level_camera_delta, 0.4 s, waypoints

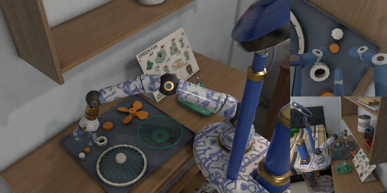R -329 1102 979, -29 95 -8, -66 -13 74, 45, tips 0 -31 147, 26 15 146, -27 15 146. Base. Camera 1190, -3 65 76, 100 4 0

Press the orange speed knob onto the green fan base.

R480531494501500502499t500500500i500500499m500500500 B500500500
